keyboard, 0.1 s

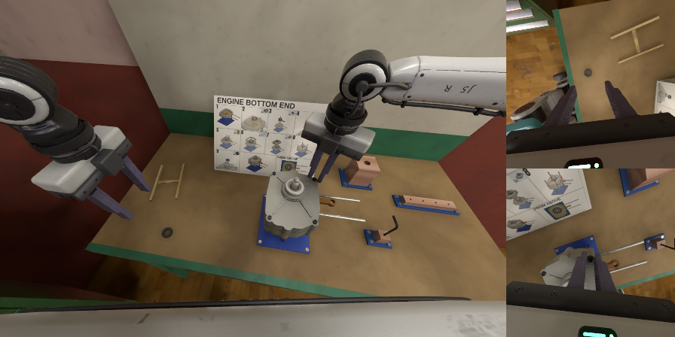R 176 374 282, 1 100 0, 80 -1 -59, 16. L -277 354 193, 0 100 0, 15 0 99, 62. Base. Camera 550, 0 77 63, 100 0 0

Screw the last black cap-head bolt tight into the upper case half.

R> f1 w1 q2 x16
